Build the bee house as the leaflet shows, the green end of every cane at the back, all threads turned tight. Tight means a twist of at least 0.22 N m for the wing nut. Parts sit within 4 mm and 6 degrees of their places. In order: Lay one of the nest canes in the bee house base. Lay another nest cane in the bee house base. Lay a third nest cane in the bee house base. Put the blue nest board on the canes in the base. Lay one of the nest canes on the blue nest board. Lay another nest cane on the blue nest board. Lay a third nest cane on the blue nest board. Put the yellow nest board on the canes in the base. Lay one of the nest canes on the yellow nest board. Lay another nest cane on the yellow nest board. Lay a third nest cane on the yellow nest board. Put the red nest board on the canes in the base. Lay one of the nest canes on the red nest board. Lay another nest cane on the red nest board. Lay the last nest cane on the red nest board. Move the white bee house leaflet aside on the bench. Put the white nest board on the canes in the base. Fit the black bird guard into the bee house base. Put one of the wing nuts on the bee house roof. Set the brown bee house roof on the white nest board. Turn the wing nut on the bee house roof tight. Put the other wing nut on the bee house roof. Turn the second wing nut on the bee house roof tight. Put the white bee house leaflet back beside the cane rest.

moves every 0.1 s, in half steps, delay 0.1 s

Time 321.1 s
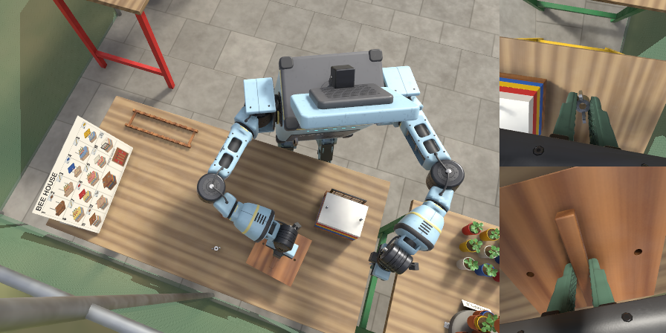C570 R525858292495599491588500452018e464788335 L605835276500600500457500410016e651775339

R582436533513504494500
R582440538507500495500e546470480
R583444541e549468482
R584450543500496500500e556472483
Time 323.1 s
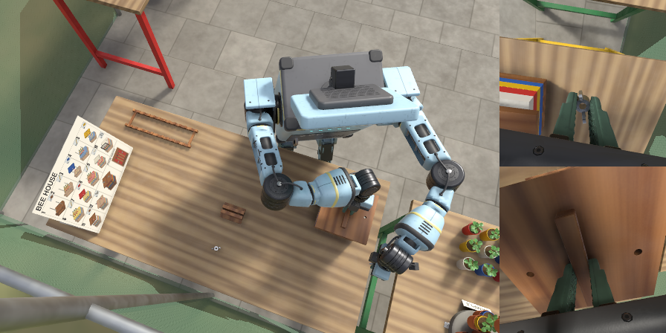C570 R587837326491597476594500465018e516772328 L606835276500600500457500410016e651775339

R499518502500502500500
R500514500
R500512500
hold
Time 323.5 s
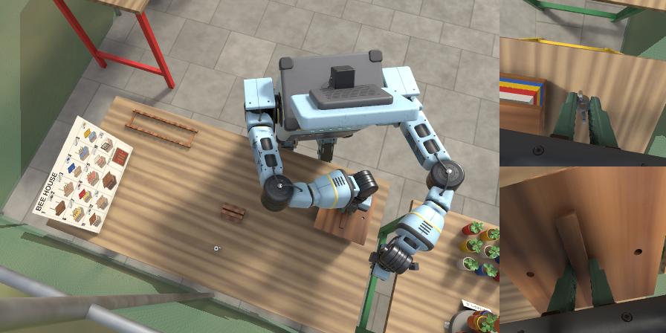C570 R587841326491597476593500464018e516775328 L606835276500600500457500410016e651775339

R500502500
hold
hold
R500510500
R499522502
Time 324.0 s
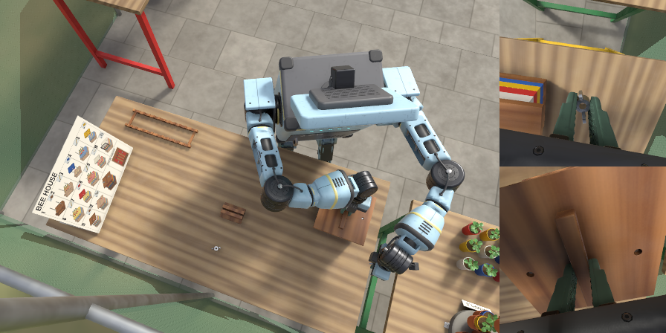C570 R587842326491597476593500464018e516775328 L606835276500600500457500410016e651775339

R499526502
R500520500
R500512500
hold
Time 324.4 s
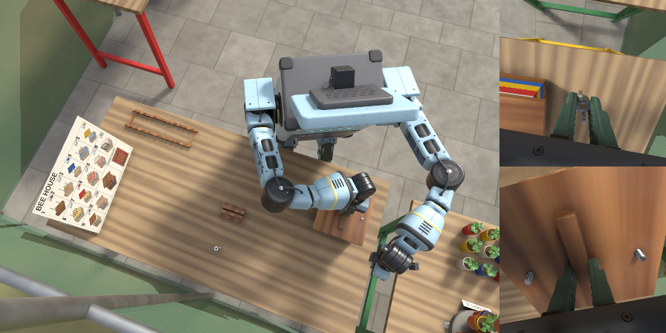C570 R586847326491597476593500464018e517778327 L606835276500600500457500410016e651775339

hold
R500500500500500500516
hold
hold
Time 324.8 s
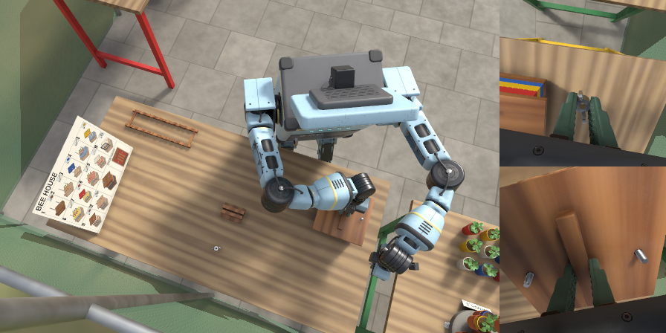C570 R586848326491597476593500464026e517779327 L606835276500600500457500410016e651775339

hold
R500498500
R500486500
R498472499
R491452499500504500500 L499500506
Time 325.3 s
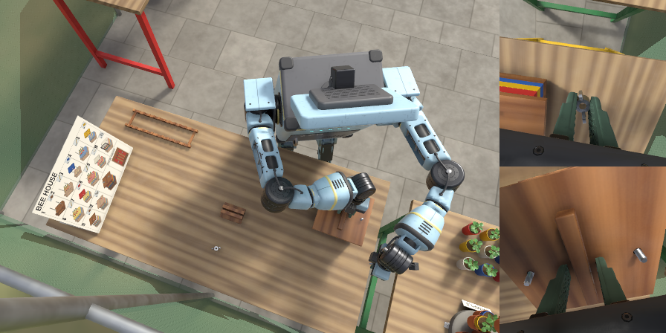C570 R586846326491597476593500464034e516777327 L606835276500600500457500410016e651775339

R476438498503510499500 L499500513500498500500e509488505
R447446492505522499500 L498498531500494500500
R416464489507534495500 L498496547500492500500
R401476487507540495500 L498498556500490500500
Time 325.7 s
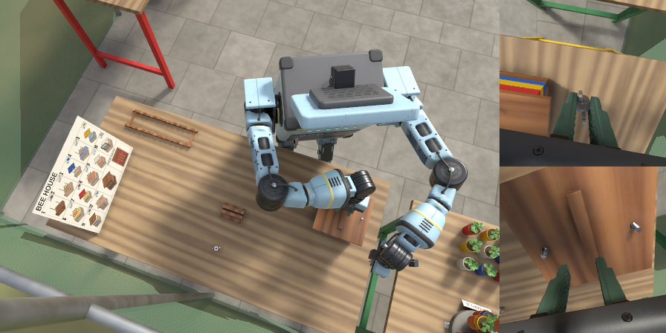C570 R578834325489597480588500453034e504771327 L605835281500600500460500408016e656772341

R400478486507542495500e401488508 L496496555500490500500
R401478487507542495500e397488515 L496496555503490499500
R401478487508542493500e400494521 L498498556503490499500
R402478485507542492500 L499498555502490501500
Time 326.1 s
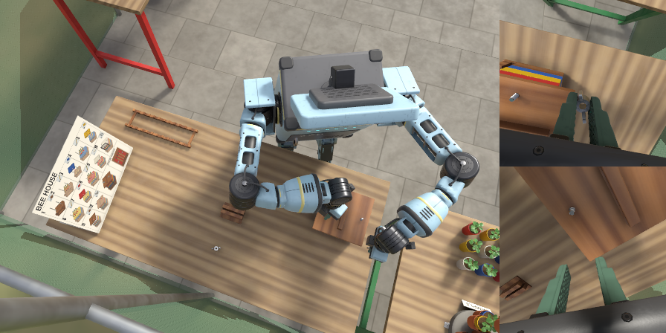C570 R556829322489599489569499427034e481769330 L605835294500600500467500405016e664769345

R402476485506542494500 L497498554500492500500
R404476486506542494500 L496498555500492500500
R405474485504542493500 L498496556502490501500
R405476485502540492500 L498496556502490501500
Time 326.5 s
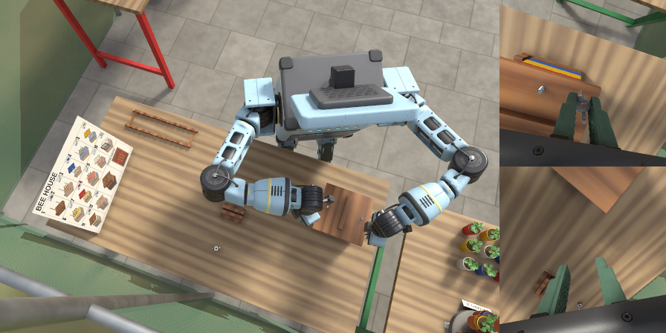C570 R537825319492600496545500411034e465770336 L604834304500600499473499404016e668768347

R405478485502540492500e419502557 L497498554500492500500
R411478486502538492500e434500554 L497500549500492500500
R425480487501532494500 L498504543503492499500
R454488492502520497500 L498514527
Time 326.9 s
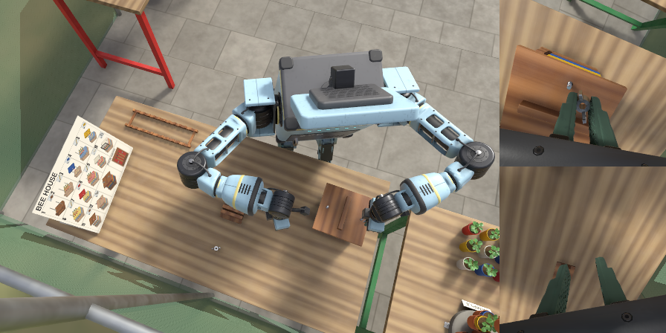C570 R516820315498600499516499401034e447771349 L603834316500600499480499402016e672766350

R481496496501508498500 L500522512500498500500
R497500498500502500500 L501516503
R501500498
hold
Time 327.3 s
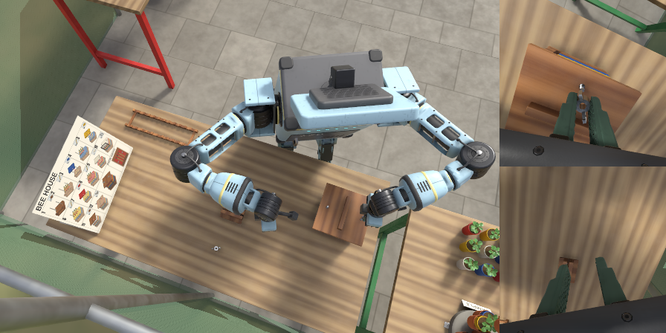C570 R510818314501600500507500400034e443772353 L603837320500600500482500402016e673767351

hold
L500508500500492500500
L500518500500482500500
L498526499500476500500
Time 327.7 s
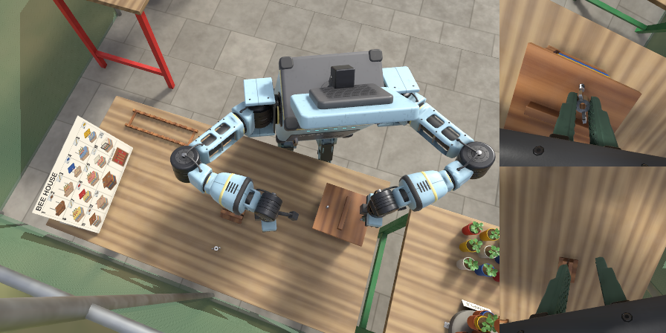C570 R510818314500600500507500400034e443772352 L603838320500600500487500401016e673768350

L497528501500472500500
L497530501502476501500
L499528502500482500500
L500522500500490500500
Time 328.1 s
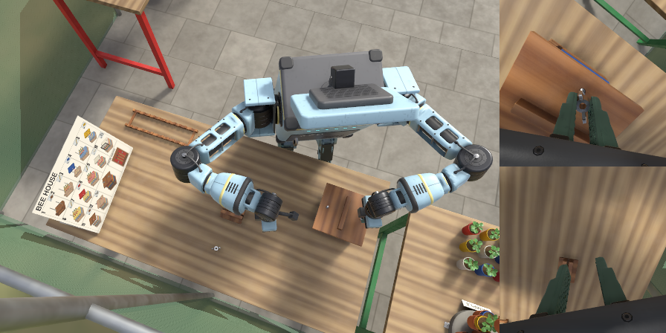C570 R510818314500600500507500400034e443772352 L603844320500600500504500400016e672770349

L500514500
hold
hold
hold
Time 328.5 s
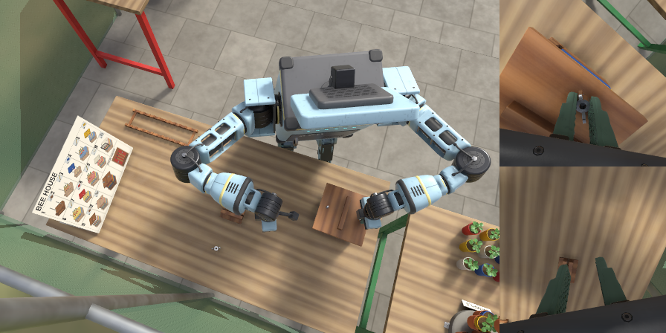C570 R510818314500600500507500400034e443772352 L603847320500600500508500400016e672772349

L500504500e500496500
L500510500e497498498
L500510500
L498506499500508500500
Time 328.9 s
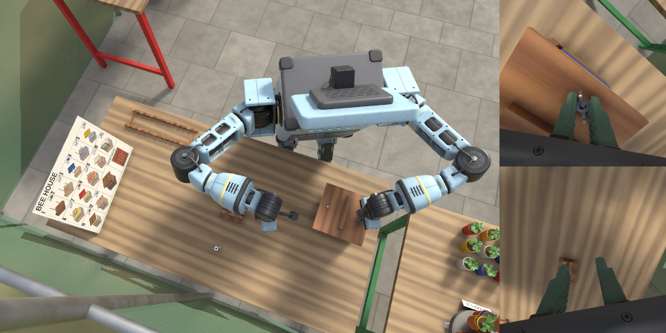C570 R510818314500600500507500400034e443772352 L603848321500600500508500400016e672772349

L498506499500546500500
L498506499500590500500
L498506499498610499500e498504499
L498506499497612501500
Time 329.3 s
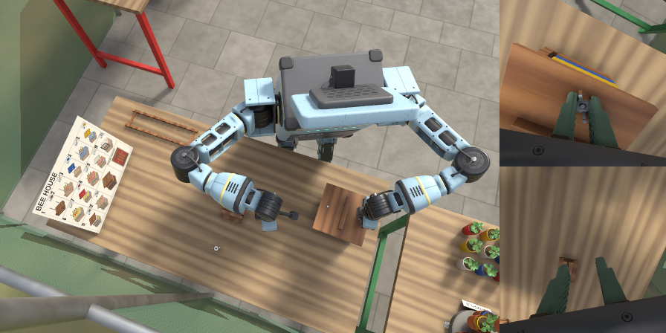C570 R510818314500600500507500400034e443772352 L603849320500600500463500407016e672773348

L498506499500612500500
L498506499500614500500
L498506499497614501500e498506499
L498504499497614501500
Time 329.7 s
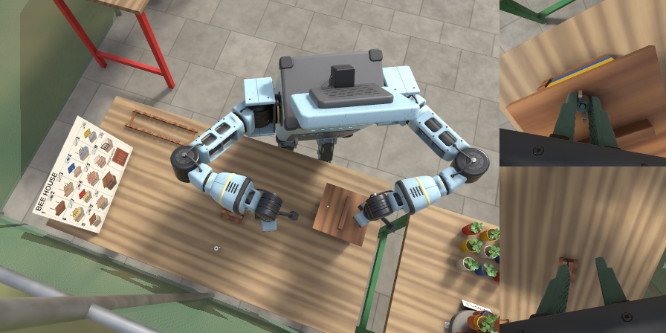C570 R510818314500600500507500400034e443771352 L603849320500600500410500456016e672774348

L498504499498614499500
L498504499500614500500
L498504499500614500500e501506498
L498504499498614499500
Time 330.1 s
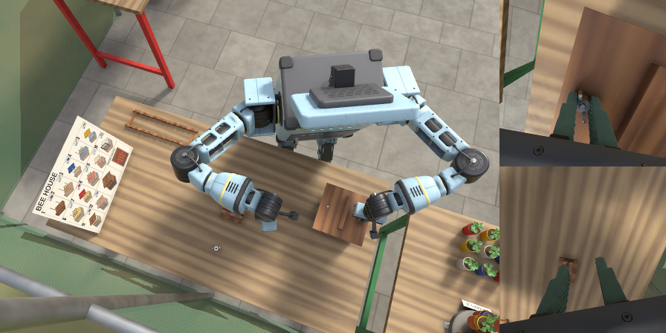C570 R510818314500600500507500400034e443771352 L603849320500600500408500539016e672775348

L498504499498614499500
L498504499500612500500e500504500
L498504499500612500500
L498504499498614499500
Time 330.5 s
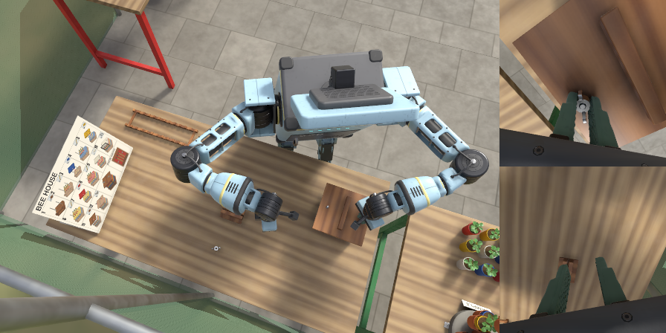C570 R510818314500600500507500400034e443772352 L603849320500600500469500595016e673776348

L498504499500614500500e498502499
L498504499500614500500
L498504499497614501500
L498504499499614502500
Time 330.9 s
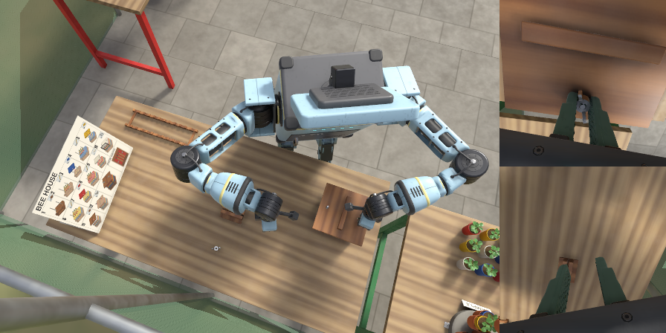C570 R510818314500600500507500400034e443771352 L603849321500600500561500579016e673777348

L498504499500614500500e498500499
L498504499498614499500
L498504499498614499500
L498504499500612500500
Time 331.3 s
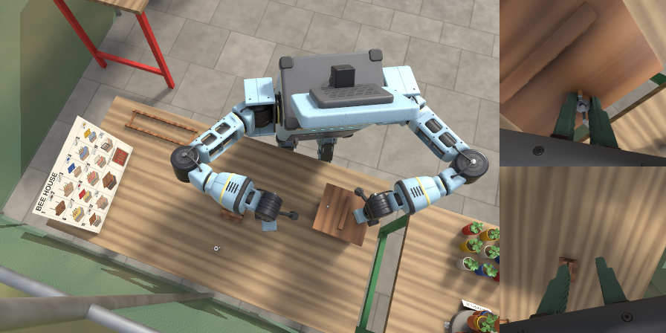C570 R510818314500600500507500400034e443771352 L603849321500600500599500517016e673777348

L498504499500612500500e504504500
L498504499497614501500
L499502497498614499500
L498502499500580500500
